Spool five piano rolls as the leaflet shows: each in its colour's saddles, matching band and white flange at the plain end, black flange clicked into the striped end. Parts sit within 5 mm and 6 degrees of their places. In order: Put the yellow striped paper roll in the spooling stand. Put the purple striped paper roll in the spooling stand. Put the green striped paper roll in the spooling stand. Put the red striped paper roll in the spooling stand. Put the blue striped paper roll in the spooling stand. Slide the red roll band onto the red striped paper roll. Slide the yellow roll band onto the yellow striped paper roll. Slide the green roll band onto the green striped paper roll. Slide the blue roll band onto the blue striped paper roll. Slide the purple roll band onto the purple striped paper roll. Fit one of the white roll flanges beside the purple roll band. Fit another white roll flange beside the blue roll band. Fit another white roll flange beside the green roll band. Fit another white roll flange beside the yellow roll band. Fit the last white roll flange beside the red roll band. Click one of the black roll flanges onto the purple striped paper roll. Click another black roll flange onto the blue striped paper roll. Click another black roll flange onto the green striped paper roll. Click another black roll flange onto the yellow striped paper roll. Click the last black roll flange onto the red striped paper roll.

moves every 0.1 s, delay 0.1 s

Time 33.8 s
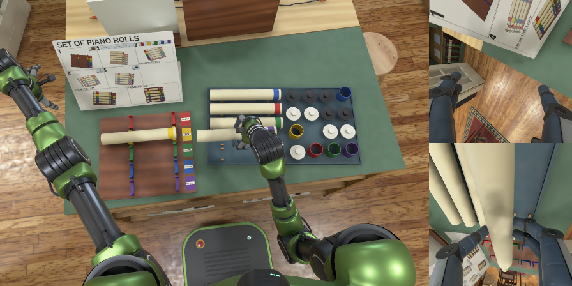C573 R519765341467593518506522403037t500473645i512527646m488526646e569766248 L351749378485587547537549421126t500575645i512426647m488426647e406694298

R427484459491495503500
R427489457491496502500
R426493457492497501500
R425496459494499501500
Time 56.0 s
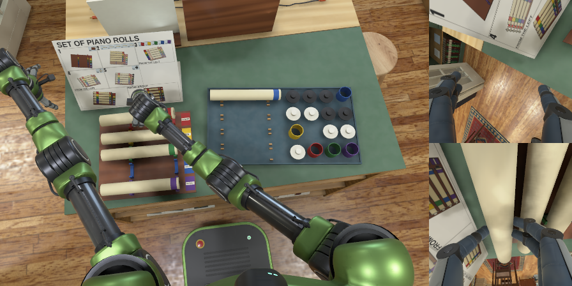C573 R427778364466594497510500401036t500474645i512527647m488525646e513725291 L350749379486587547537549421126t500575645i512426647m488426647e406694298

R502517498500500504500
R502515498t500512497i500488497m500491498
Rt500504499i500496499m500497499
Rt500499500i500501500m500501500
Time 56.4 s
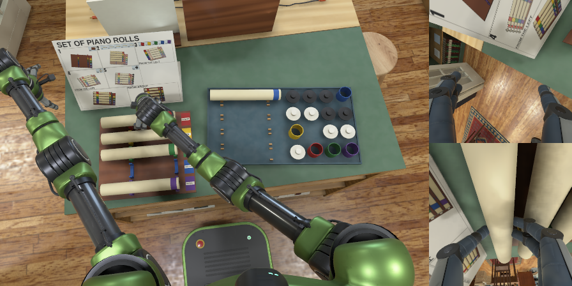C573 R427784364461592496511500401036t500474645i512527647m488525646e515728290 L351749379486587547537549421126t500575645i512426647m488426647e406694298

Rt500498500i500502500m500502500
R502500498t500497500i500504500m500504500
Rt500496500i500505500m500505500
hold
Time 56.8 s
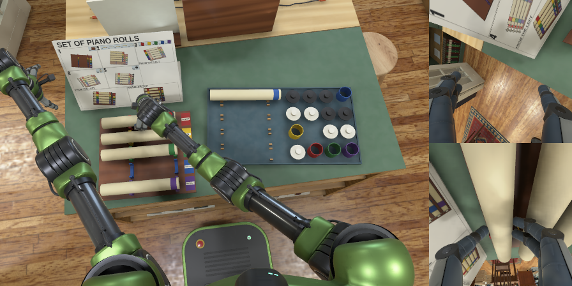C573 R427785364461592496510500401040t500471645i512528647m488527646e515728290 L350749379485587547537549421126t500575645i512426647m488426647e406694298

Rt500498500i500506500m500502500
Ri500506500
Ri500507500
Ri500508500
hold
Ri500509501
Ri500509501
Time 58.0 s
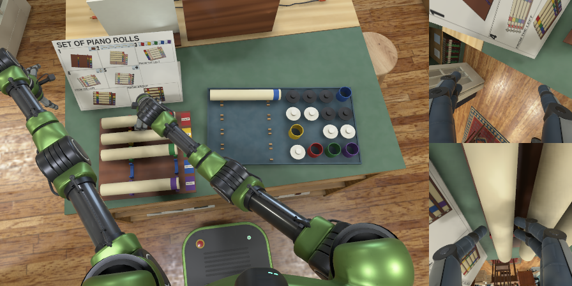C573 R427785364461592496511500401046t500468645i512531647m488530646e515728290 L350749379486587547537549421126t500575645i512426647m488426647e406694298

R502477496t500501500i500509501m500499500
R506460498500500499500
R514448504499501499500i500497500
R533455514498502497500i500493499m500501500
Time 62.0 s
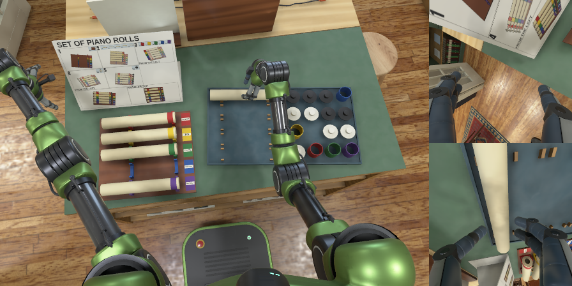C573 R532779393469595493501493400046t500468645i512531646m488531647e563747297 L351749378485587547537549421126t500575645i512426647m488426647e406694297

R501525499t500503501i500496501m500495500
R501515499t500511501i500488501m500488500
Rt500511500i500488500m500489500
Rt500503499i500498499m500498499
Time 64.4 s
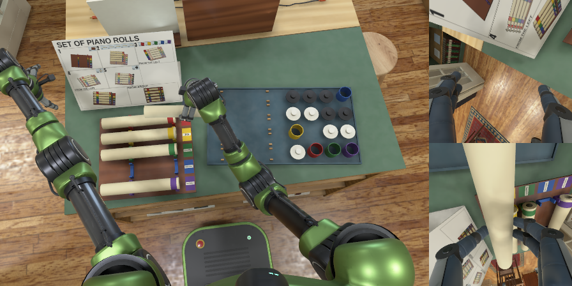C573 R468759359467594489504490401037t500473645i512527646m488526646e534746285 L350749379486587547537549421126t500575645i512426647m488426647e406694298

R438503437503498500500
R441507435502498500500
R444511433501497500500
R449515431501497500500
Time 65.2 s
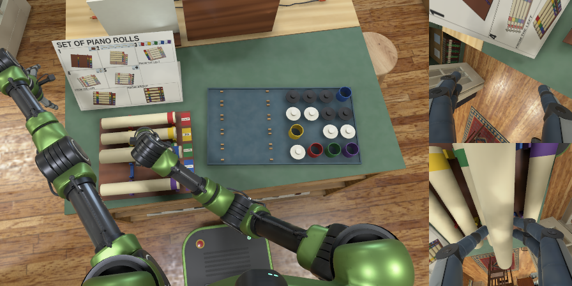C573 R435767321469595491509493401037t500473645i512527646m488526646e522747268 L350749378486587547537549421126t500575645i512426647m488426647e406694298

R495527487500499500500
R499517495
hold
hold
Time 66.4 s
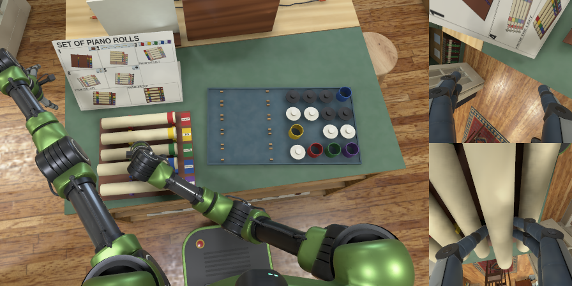C573 R431777315470595490510493401037t500473645i512527646m488526646e523749265 L351749379485587547537549421126t500575645i512426647m488426647e406694298

R502520498
R502521499
R502519499
R501515499t500512497i500489497m500489497
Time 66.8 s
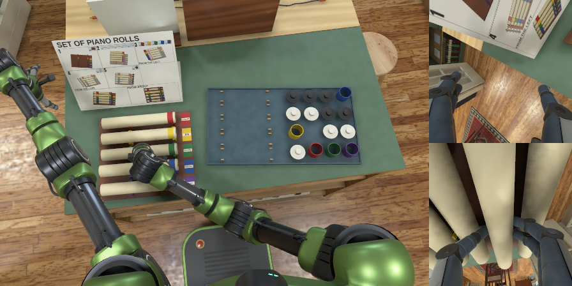C573 R432782315469595491510494401037t500473645i512527646m488526646e525751264 L351749379485587547537549421126t500575645i512426647m488426647e406694298

R501509499t500504499i500496499m500496499
R501504499t500499500i500501500m500501500
Rt500498500i500502500m500502500
Rt500497500i500503500m500503500
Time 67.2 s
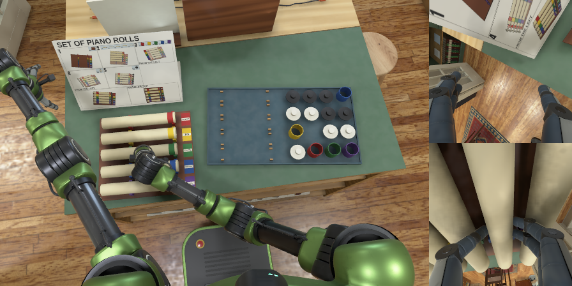C573 R432786315469595491510494401039t500471645i512528646m488527647e526751263 L351749379485587547537549421126t500575645i512426647m488426647e406694298

Rt500497500i500504500m500503500
hold
Rt500499500i500504500m500502500
Ri500504500
Ri500505500
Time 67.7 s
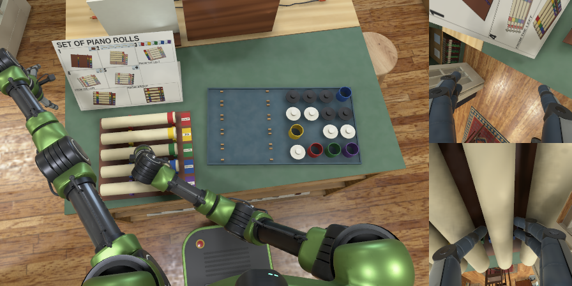C573 R432786315469595491510494401045t500468645i512530646m488531647e526751263 L351749379485587547537549421126t500575645i512426647m488426647e406694298

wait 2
R501488498i500506501 L505490504503500500500t500491500i500509500m500509500
R502474499t500503501i500499501m500496500 L508479513506500500500t500488500i500512500m500512500
R508455503498501501500t500511501i500489501m500488500 L514463526511500499500t500489500i500511500m500511500
R517444510496503502500i500488500 L520450536515500499500t500489499i500511499m500511499
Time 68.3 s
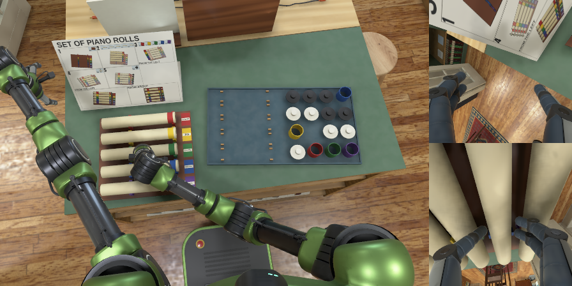C573 R432782314469595491510494401045t500469645i512532647m488530647e525751264 L352746381486585550537552423113t500566646i512436647m488436647e406694298

R536451523491507504500t500511500i500487499m500489500 L528441542518500497500t500489500i500511500m500511500
R556465535486510506500t500504499i500496499m500497499 L536438545520501496500t500489500i500511500m500511500
R570479544483513509500t500509497i500493498m500493498 L543439546520502495500t500488500i500512500m500512500
R577486548483514510500t500502500i500499500m500499500 L550441544519503494500t500488500i500512500m500512500
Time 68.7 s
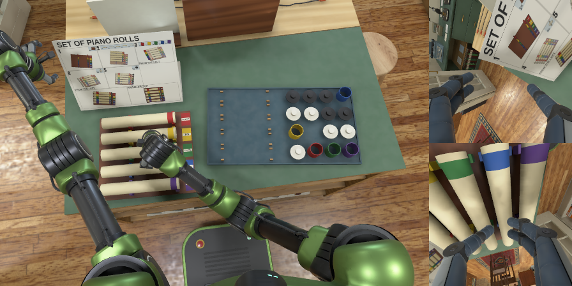C573 R446767324462591482501481402020t500482645i512519646m488518646e530751270 L361725397489573567539566435085t500552646i512450647m488450647e410691301

R579488548484514511500t500507498i500494499m500494499 L558446542517504492500t500489500i500512500m500512500
R579489547485514512500t500498501i500499501m500500501 L564451538516504491500t500498500i500501500m500501500
R580489546486514513500t500503499i500497499m500497499 L570458535514505490500t500491499i500507499m500507499
R581490545488514513500t500497502i500501501m500502501 L575464531512506489500t500497500i500503500m500503500
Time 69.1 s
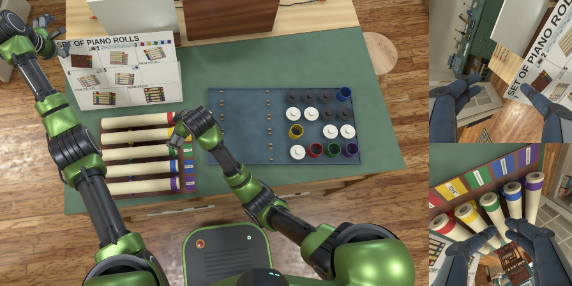C573 R470764340447581475489464407014t500485644i512516646m488515646e544754277 L381709411498561579543573446068t500543646i512458647m488458647e416691305

R582490543489514513500 L580472528510507488500t500495500i500505500m500505500
R583490541491514512500t500497501 L584480524508508487500t500492499i500507500m500507500
R584490539493514512500 L587488519506508487500t500481496i500515498m500515498
R584489536495515512500 L588495515504508487500t500496500i500504500m500504500
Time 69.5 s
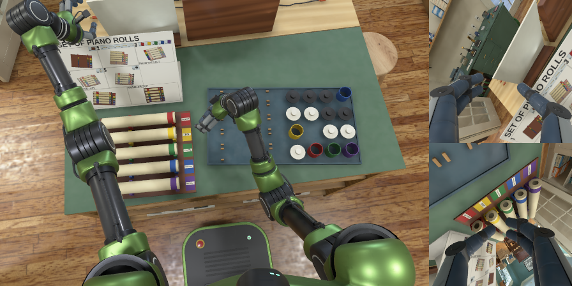C573 R492761352434571475482453413017t500483646i512517647m488516646e553755280 L403702419509553584548572449054t500535645i512464646m488464646e422693308

R585488533496515512500 L589502510502508487500t500506501i500497500m500497500
R586487530497516511500 L589509506500509487500t500511502
R588487528498516510500 L589514501499509488500
R588487525498516510500 L588519497498509488500
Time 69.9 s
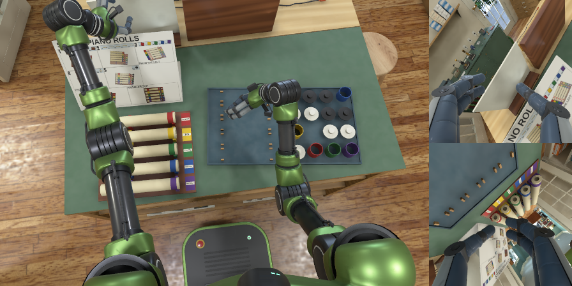C573 R519757363422561484475447419017t500482645i512517647m488516647e566756283 L431703423524549584553566446054t500536645i512465646m488465646e432699311

R588486522499517509500 L587524493496508489500
R589485518500517509500 L585527489495508489500
R589485515501518508500 L583531485494508490500
R589484512501518508500 L581533482494508490500
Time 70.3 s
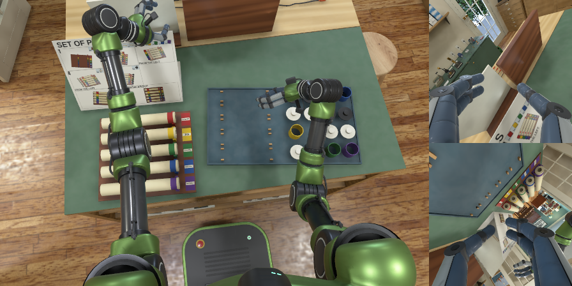C573 R551752372414551501465442426017t500482645i512517647m488516647e580756284 L462712421538549578556555438056t500537645i512464646m488464646e446710310

R589484509501519507500 L579536478494508490500
R588484505501519507500 L577538475493507491500
R581485502501517506500 L575540471493507492500
R571486499501515505500 L574540468492507492500
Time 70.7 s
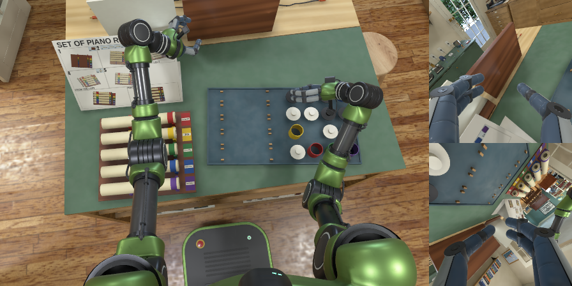C573 R578747375412544519455440434017t500482645i512517647m488516647e590754283 L488724414549550571555545430056t500537645i512464646m488464646e457721306

R554489498501512503500 L572540464492506492500
R538492497501509502500 L570540462493505492500
R521495498 L568540459493505493500
R510497498 L567539457493505493500
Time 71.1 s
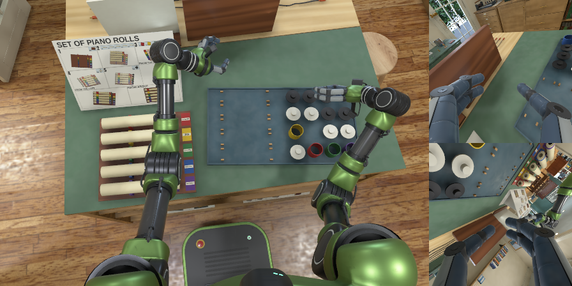C573 R593744375413541528450439438017t500482645i512517647m488516647e595753282 L508736404556551565555536424056t500537645i512464646m488464646e464729301

L567537455493505493500
L568536453494504493500
R499499499500500500500 L568533451494504493500
L568531449494504494500
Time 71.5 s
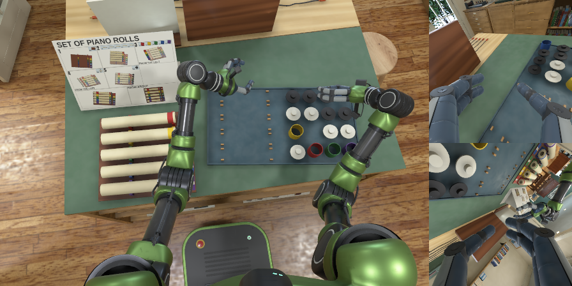C573 R594744375414541530450439439017t500482645i512517647m488516647e596753282 L530748390563552558553526419056t500537645i512464646m488464646e472739291

L567528448494504494500
L568527447494505495500
L568525447494505495500
L567524446494505496500
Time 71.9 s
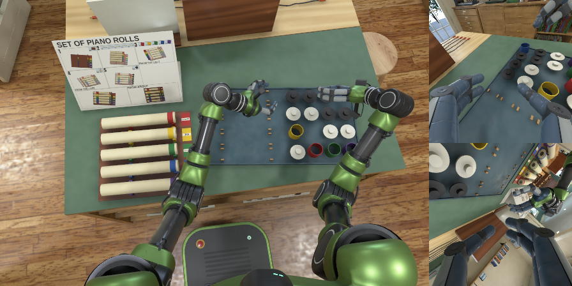C573 R594744375414541530450439439017t500482645i512517647m488516647e596753282 L555758372569552551550517415056t500537645i512464646m488464646e481748279

L566522444493505496500
L565522442493505497500
L564522441493506498500
L562522441493506498500
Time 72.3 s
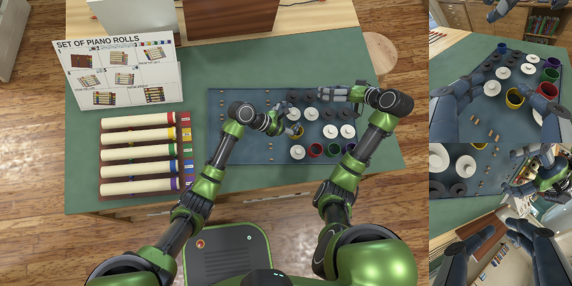C573 R594744375414541529450439439017t500482645i512517647m488516647e596753282 L574765357573553544547509412056t500537645i512464646m488464646e486751273

L555520444493506499500
L547518449494505500500
L534514460495504500500
L524510471496503500500
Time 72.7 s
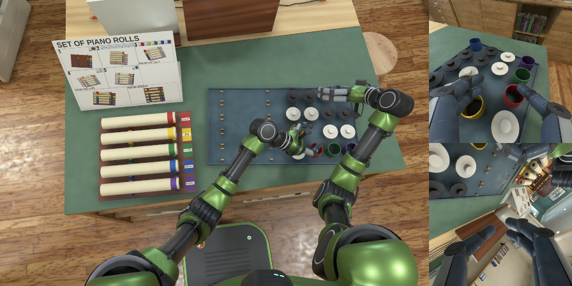C573 R594744375414541530450439439017t500482645i512517647m488516647e596753282 L592772339575555536542503409056t500537645i512464646m488464646e491752266

L513505482
hold
hold
hold
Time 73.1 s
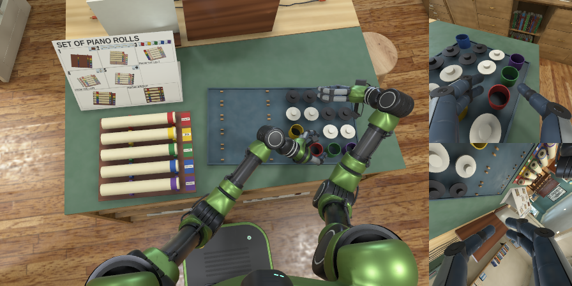C573 R594744375414541530450439439017t500482645i512517647m488516647e596753282 L597774334576556533540500408056t500537645i512464646m488464646e493753264

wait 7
R498498498 L499498498
hold
hold
R498499499
hold
hold
hold
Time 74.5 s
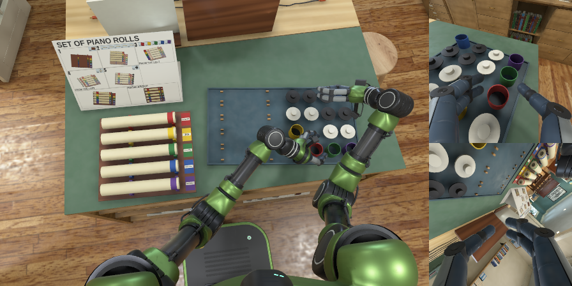C573 R594744375414541530450439439017t500482645i512517647m488516647e596753282 L597773333576556533540500408056t500537645i512464646m488464646e493753264

L497511499
L496523498
L496534498
L497537498501501500500
L498533499
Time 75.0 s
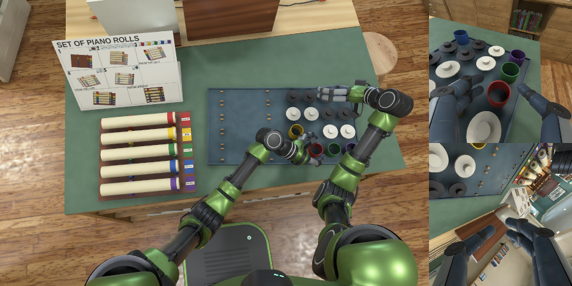C573 R594744375414541530450439439017t500482645i512517647m488516647e596753282 L596779333576556533540500408056t500537645i512464646m488464646e493753263

L499526499t500496500i500504500m500504500
L499516499500500500500t500488500i500512500m500512500
Lt500488500
Lt500488500i500511500m500511500
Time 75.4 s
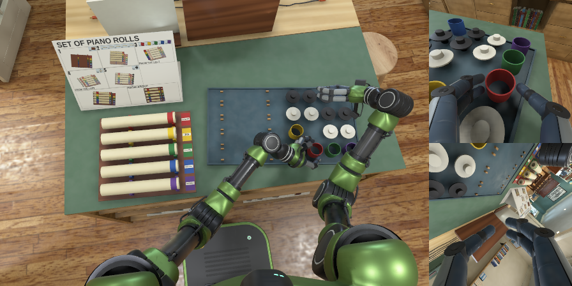C573 R594744375414541530450439439017t500482645i512517647m488516647e596753282 L596788333576556533539500408049t500534645i512467646m488468646e493753263

Lt500498499i500501500m500499500
Lt500493498i500504499m500502499
Lt500489496i500508498m500505498
Lm500507498
L499498499t500488497i500510497m500508498
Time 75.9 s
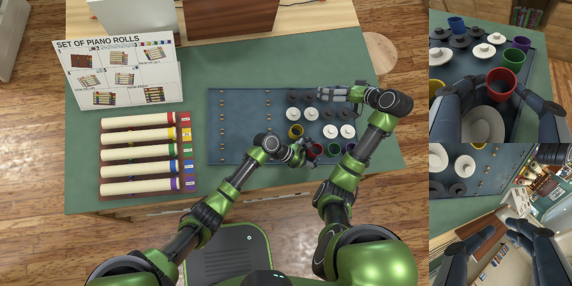C573 R594744375414541530450439439017t500482645i512517647m488516647e596753282 L596789333576556533539500408042t500530645i512470647m488471646e493753263

L499488499t500489498i500511498
L498475499
L495454502499499500500
L488442507496497501500
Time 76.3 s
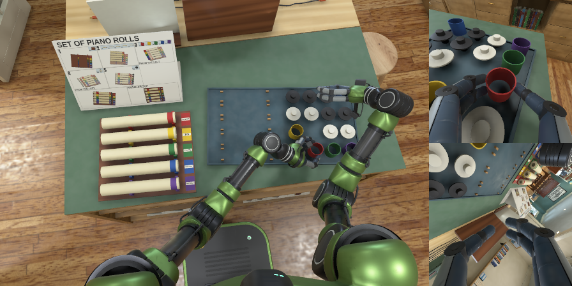C573 R594744375414541530450439439017t500482645i512517647m488516647e596753282 L596786333576556533539500408042t500530645i512470647m488471646e493754263

L470446520490494502500
L451460532483490503500
L434475540478487503500
L425483541475485504500
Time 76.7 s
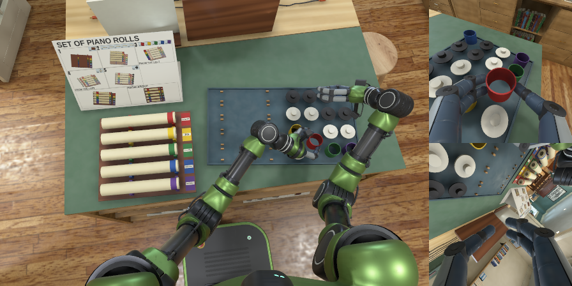C573 R594744375414541530450439439017t500482645i512517647m488516647e596753282 L588771338573560532544493411042t500530645i512470647m488471646e491753266

L420489538474484505500
L417492533473484505500
L415495529472483506500
L414496525472482506500
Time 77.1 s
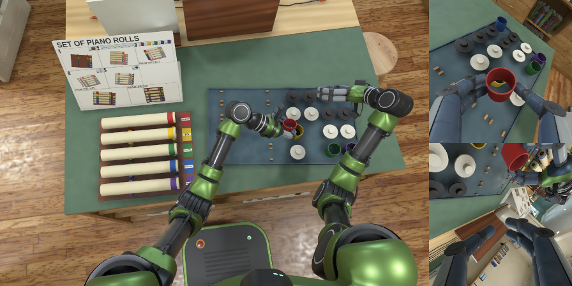C573 R594744375414541530450439439017t500482645i512517647m488516647e596753282 L564767351565571525559472425042t500530645i512470647m488471646e483751273

L413497521472481507500
R497499499 L412498518471480507500
R488501500499498499500 L411499515471479507500
R476504502499495498500 L410499513472477507500
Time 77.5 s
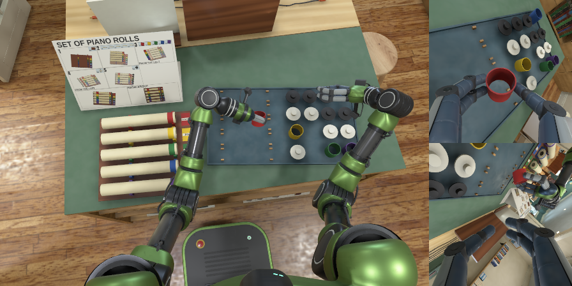C573 R594744375414541530450439439017t500482645i512517647m488516647e596753282 L536766359556582513575456450042t500530645i512470647m488471646e474750278

R456508505498492497500 L410497512473476506500
R439512507498489496500 L410496511473474505500
R425514507499487495500 L410494510474473505500
R418515507499487494500 L410493509475472504500
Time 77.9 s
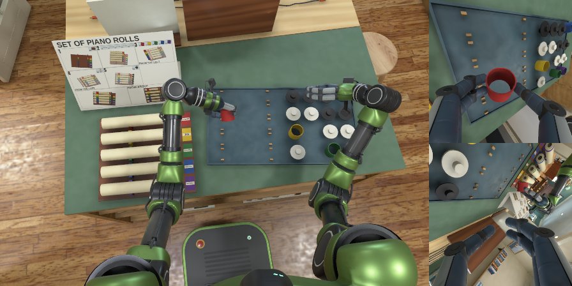C573 R580747376413544521454439436017t500482645i512517647m488516647e590754284 L504766363549587499587451491042t500530645i512470647m488471646e461748282

R414516506500488493500 L410492508477471504500
R413516504501488492500 L409491507478470503500
R413516502502489492500 L409491506479470502500
R413516500503489492500 L409491506481469501500
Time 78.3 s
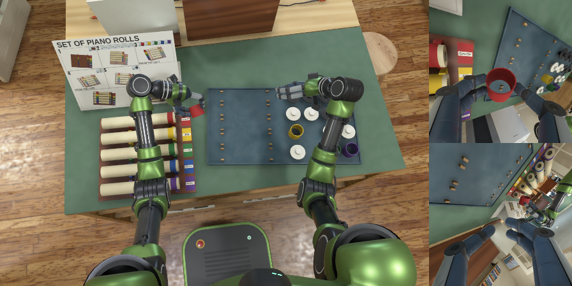C573 R553753379415551509458442430017t500482645i512517647m488516647e579754286 L476763366547588491585457531042t500530645i512470647m488471646e449745284

R413517498503489492500 L410492505482469500500
R413518495504489491500 L410493503483468500500
R414519493505490491500 L410495501483468500500
R414520491506490491500 L409497499484468500500
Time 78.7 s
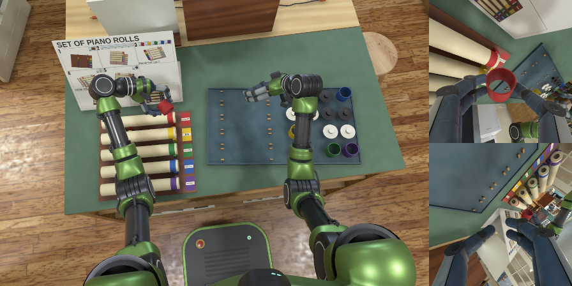C573 R529758378418558501462447424017t500482645i512517647m488516647e570754287 L450761368550586490571466561042t500530645i512470647m488471646e440742285

R415521490506490490500 L409499497485467500500
R416522488507489490500 L410502494485468499500
R416523487508489490500 L411506491485468499500
R419526486508489491500 L412510488485468500500
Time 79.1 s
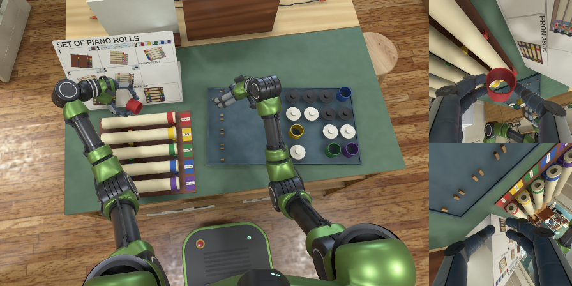C573 R502765376425566496466456417017t500482645i512517647m488516647e559753286 L421761368554584493544479587042t500530645i512470647m488471646e427737284

R428530487508490493500 L413515484485469500500
R441534489507492495500 L417519481486470501500
R461539491 L428526479487473501500
R478539494 L442532480489478501500
